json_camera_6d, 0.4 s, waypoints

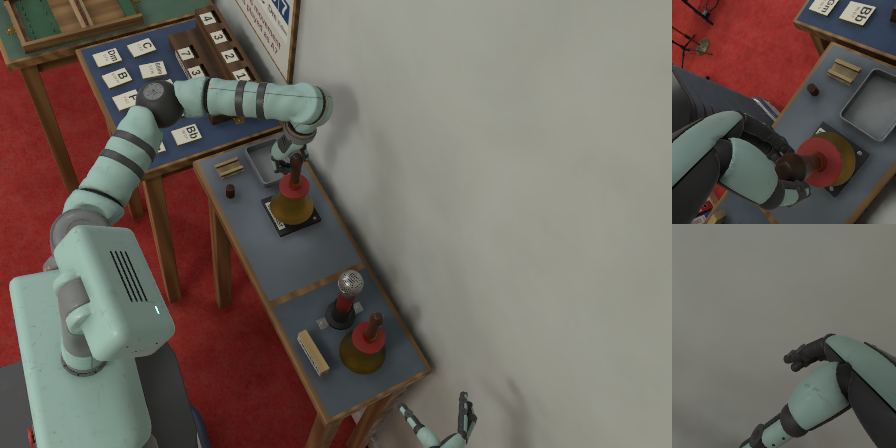R 154 283 1077, -18 -66 73, 98 -12 14, 81, tips 13 -10 103, 18 89 104, 3 90 105. L -86 -133 1482, 32 35 88, 89 -44 -15, 26, tips 13 -20 105, 18 -60 106, 4 -57 105. Base. Camera 1416, 12 -51 -85
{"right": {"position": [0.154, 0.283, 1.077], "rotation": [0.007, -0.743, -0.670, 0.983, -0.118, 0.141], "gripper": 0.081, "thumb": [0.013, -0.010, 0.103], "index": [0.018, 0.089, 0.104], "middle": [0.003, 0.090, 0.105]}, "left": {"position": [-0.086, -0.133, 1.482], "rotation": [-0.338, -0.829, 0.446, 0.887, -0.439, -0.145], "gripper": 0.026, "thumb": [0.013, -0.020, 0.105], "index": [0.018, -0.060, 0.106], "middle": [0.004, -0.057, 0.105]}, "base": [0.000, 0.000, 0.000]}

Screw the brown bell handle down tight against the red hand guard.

{"right": {"position": [0.154, 0.283, 1.078], "rotation": [0.006, -0.743, -0.669, 0.983, -0.118, 0.140], "gripper": 0.081, "thumb": [0.013, -0.010, 0.103], "index": [0.018, 0.089, 0.104], "middle": [0.003, 0.090, 0.105]}, "left": {"position": [-0.086, -0.135, 1.483], "rotation": [0.544, -0.685, 0.483, 0.796, 0.240, -0.556], "gripper": 0.011, "thumb": [0.013, -0.027, 0.103], "index": [0.018, -0.054, 0.104], "middle": [0.004, -0.056, 0.105]}, "base": [0.000, 0.000, 0.000]}
